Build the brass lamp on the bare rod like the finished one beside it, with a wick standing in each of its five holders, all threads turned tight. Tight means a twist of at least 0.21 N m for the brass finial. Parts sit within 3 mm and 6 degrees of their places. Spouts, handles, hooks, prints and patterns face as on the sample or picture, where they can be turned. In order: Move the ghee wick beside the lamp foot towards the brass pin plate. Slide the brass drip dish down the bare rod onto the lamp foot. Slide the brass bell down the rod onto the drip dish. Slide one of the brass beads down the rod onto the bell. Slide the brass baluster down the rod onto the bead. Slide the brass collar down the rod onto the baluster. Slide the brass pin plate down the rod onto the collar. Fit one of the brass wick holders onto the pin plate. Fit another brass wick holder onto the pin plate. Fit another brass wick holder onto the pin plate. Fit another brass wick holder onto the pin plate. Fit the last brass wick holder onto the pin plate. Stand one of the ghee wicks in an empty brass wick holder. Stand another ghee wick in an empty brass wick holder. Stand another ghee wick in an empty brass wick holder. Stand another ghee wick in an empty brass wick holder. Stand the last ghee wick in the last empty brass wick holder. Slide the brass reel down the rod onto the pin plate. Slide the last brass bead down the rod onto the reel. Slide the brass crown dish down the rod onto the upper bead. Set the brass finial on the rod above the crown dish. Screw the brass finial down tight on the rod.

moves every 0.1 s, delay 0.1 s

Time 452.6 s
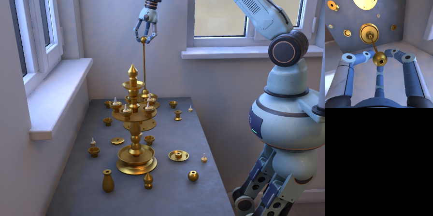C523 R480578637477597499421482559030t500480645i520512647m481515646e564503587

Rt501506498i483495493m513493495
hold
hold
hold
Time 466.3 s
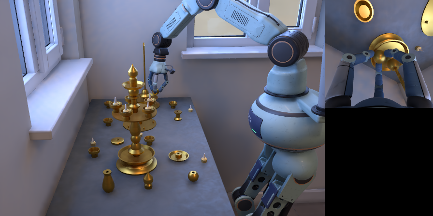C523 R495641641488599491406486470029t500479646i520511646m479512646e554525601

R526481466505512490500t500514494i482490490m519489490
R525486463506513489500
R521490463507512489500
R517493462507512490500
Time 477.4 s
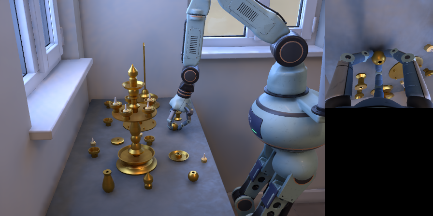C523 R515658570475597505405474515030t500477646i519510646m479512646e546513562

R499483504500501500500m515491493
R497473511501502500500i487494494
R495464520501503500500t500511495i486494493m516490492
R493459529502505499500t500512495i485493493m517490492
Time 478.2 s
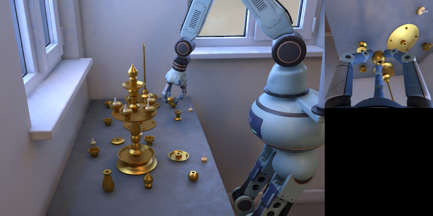C523 R510630590477597510407475526030t500477646i519511646m479512646e565495568

R491464542499506500500
R492465542499506500500
R491465542499506500500
R491466541500506501500
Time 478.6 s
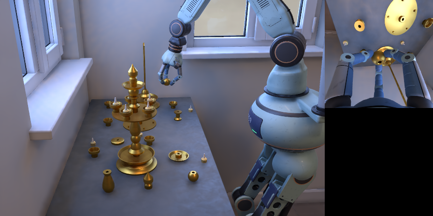C523 R507617606477597510409475534030t500477646i519511646m479512646e571492571

R490466541500507501500
R490466541500507500500
R489466540501507500500
R488465540501507500500
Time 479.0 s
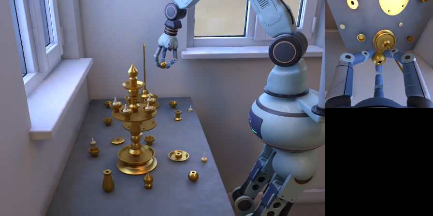C523 R502600627478597512414475544030t500477646i519511646m479512646e574491577

R486465539501506500500i485494494m517489492
R484464537501506500500
R480463533501506500500
R474462524500505501500
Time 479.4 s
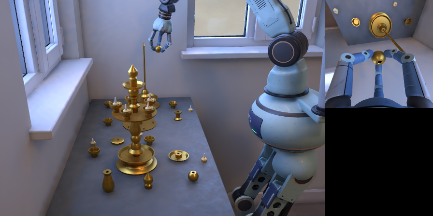C523 R496586641479597514417475550030t500477646i519511646m479511647e573494581

R469465510500504501500
R469472496501504500500
R474483485501503500500
R483493485501502501500
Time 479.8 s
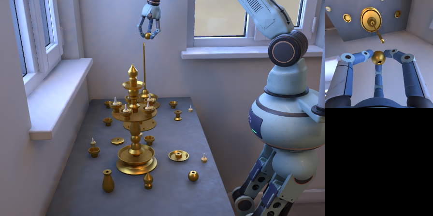C523 R483572644480597515421475556030t500477646i519511646m478511647e567500585

R492498491
hold
hold
hold
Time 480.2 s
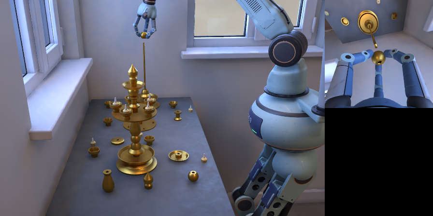C523 R480572640480597516422474556030t500477646i519511646m478511647e565500583

R500499499
hold
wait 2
R500501499
R500502498501500500500
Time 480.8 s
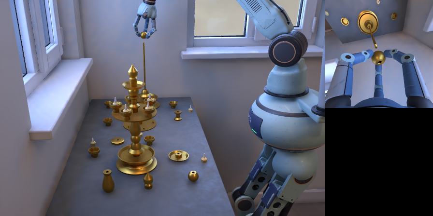C523 R480571640480597516422474556030t500477646i519511646m478511647e565500583

R500502496
R500503496501500499500t499512495i487494494m518490491
R500504497501500499500
R499504497501500500500
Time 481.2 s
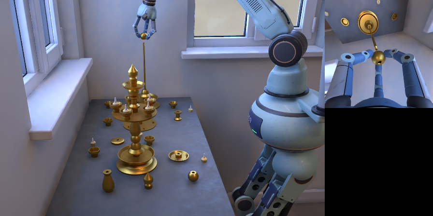C523 R480573639480596517421474556030t500477646i519511646m479511647e565500582

R499504498
R500504499
R500505500
R500505500
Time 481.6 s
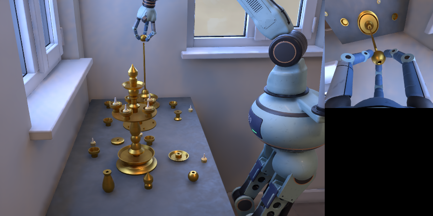C523 R480575638480596518421473556030t500477646i519511646m479512647e565500581

R500504499
R501504499
R501504500
R500505500
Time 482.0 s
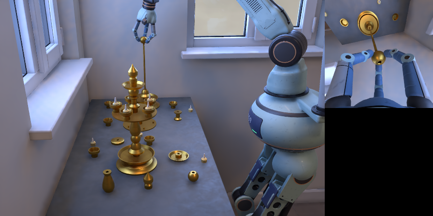C523 R480577638480596518421473556030t500477646i519511646m479512646e564500582

R500506500
R500505500
R500503500
hold
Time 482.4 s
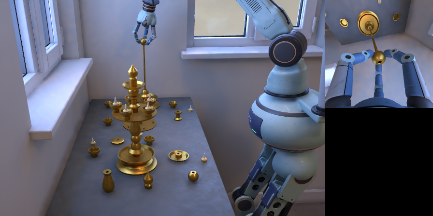C523 R480579638480596518421473556030t500477646i519511646m479512646e564500582

R500500499
hold
hold
R500507500t499511495i489495495m516490492
R500514500501500501500t499510496i490496496m515491493
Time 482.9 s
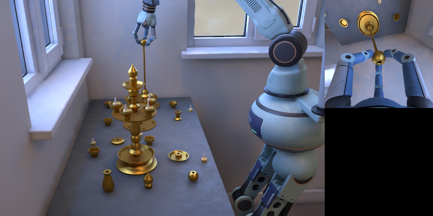C523 R480580638480596518421473556030t500477646i519511646m479512646e564500582

R501517500502499504500t499510496m514491493
R501516499503499507500t499509496i491496496
R502519499505500510500t499509496
R502523498506500511500t499509496
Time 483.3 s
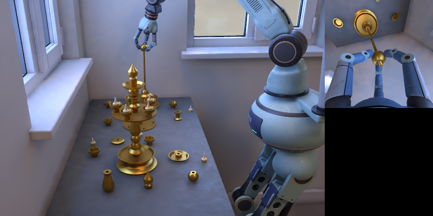C523 R480587638473594522423465554030t500477646i519511646m479512647e565499581

R502522498505499510500
R502521498503499507500t499507497m513491493
R501528499502500504500
R500536499t499506498
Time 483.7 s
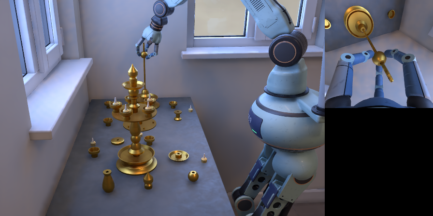C523 R480597638461588528428452551030t500479645i519512646m478513647e567497580

R500541499t499506498
R500542499
R501541499
R501542498
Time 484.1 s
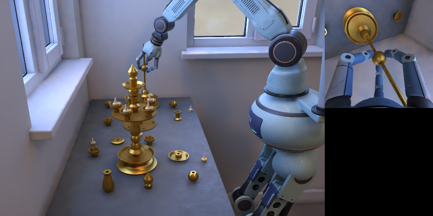C523 R480614638461588528429452551030t500478645i519512646m478513646e561503583

R501540498
R501538499
R501530499
R501521499
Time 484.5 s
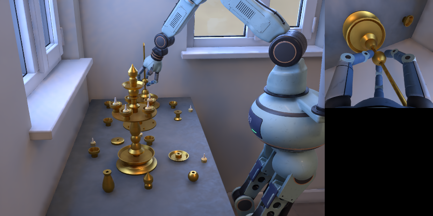C523 R480633638461588528429452551030t500478645i519512646m478513646e554514588

R500513499
R500509499
R500506499
hold
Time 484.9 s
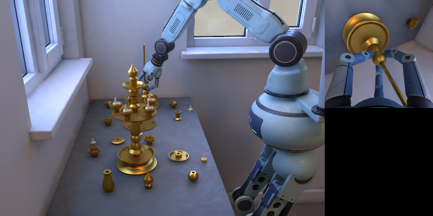C523 R480636638461588528429452551030t500479645i519512646m478513646e552516589

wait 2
R500501500t500503499i495497498m507495497
R500500500t500500501i499500500m501500500
R501498500t500498500i502501500m498501500
R501496500t500496500i504502500m497502500
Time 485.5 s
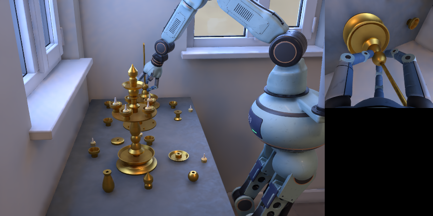C523 R480636638461588528429452551033t500478646i520513647m477514647e552516589

R501493499t500493500i507503500m495502500
R502491499t500493501m496501500
hold
hold
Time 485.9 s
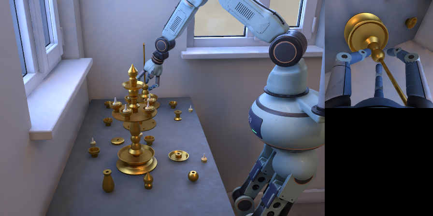C523 R481633637461588528429452551045t500470646i526516647m473516647e553514588

R500500500
hold
R500498499
R503491497
R506483493t500498500i501500500m500501500
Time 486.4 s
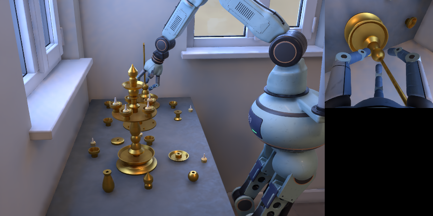C523 R481633637461588528429452551047t500469646i527516647m472516647e554512587

R508478484499499500500
R509476474499498500500
R506477465498497500500
R501479458497496499500
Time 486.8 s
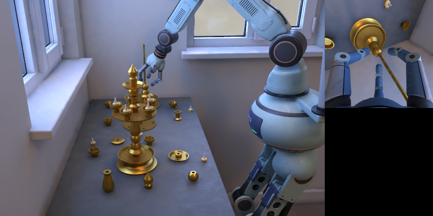C523 R484624630460588527428452550049t500467646i528516647m472516647e559505582

R496481455498497498500
R492482453498497498500
R488483451498497498500
R485485451499497498500
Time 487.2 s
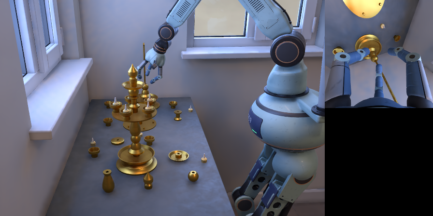C523 R483614608461589522425455548049t500467646i528516647m472516647e564496569

R483486454501497498500
R481485453501497497500
R480486454501497497500
R479487454501497498500
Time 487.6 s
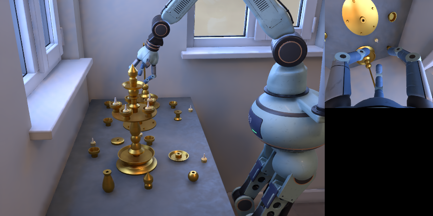C523 R475608588463591521421458544049t500467646i528516647m472516647e563496560

R478488453500497498500
R478488453500497498500
R478488453499496498500
R479489454499496498500
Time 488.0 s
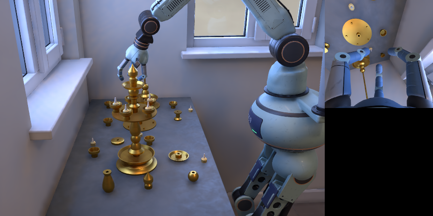C523 R467603570465591521418460541049t500467646i528516647m472516647e560497554

R479490454499496498500
R479492454499496498500
R479492453499495499500
R480493452499495499500
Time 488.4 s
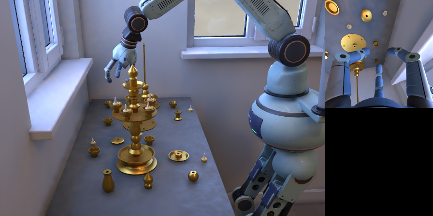C523 R457598547467593517414463535049t500467646i528516647m472516647e554503544

R481494451499496498500
R482496452498496498500
R482498451498496499500
R485500452499496499500
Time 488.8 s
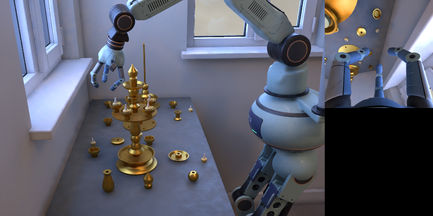C523 R448596525469594514411466530049t500467646i528516647m472517647e547512535

R487504449499496499500
R490507448499496499500
R495511449499496498500
R499515451499496498500
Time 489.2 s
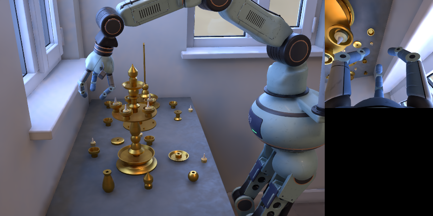C523 R443598503471595511408469525049t500467646i528516647m472517647e542526524

R504521454499496499500
R509526455498496499500
R513529460498497499500
R516532463499497500500
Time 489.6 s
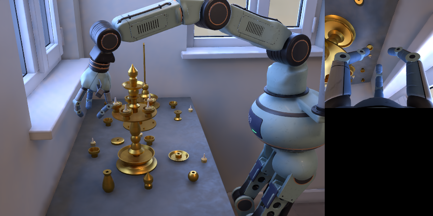C523 R445606485473596508406471521049t500467646i528516647m472517647e540534517

R520535467499496499500
R521537472499497499500
R522539476499497499500
R521539480499497499500
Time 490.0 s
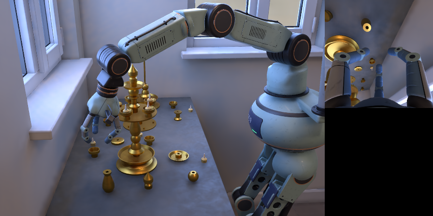C523 R455623469473596506405473517049t500467646i528516647m472517647e543539508

R516535486
R510528492499499500500
R505516497
R502506500
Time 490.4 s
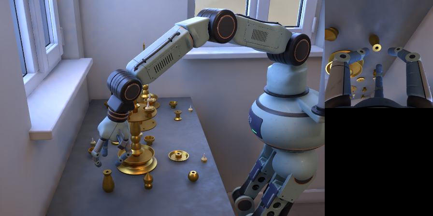C523 R461637463474596504405474515049t500467646i528516647m472517647e543542505

R500501500
hold
hold
hold
R498507500
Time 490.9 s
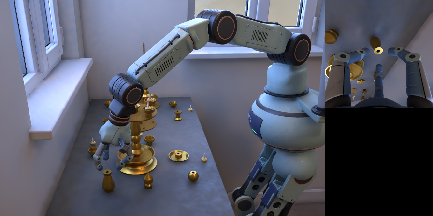C523 R461638463474596504405474515049t500467646i528516647m472517647e543542505

R497515499500500499500
R497520498
R498521499
R500521500
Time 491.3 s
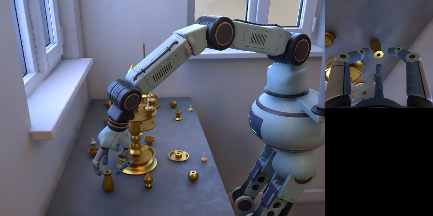C523 R460643463475597504404475514049t500467646i528516647m472517647e542548504

R500520500
R500520500
R500520500
R500516500
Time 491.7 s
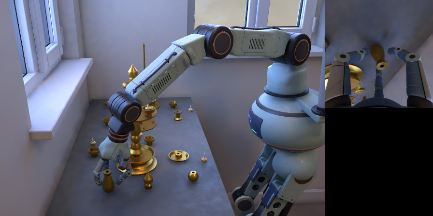C523 R460653463475597504404475515049t500467646i528516647m472517647e541556503

R500512500
R500507500
hold
hold
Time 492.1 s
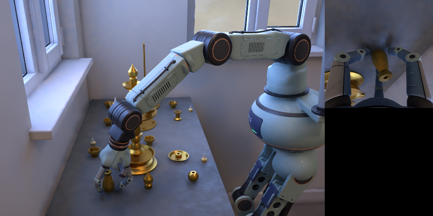C523 R460658463475597504404475515049t500467646i528516647m472517647e540558503

Rt500504501i495497500m504497500
hold
Rt500505500i495497500m504497500
Rt500506500i495497500m505497500
Rt500506500i495497500m505497500
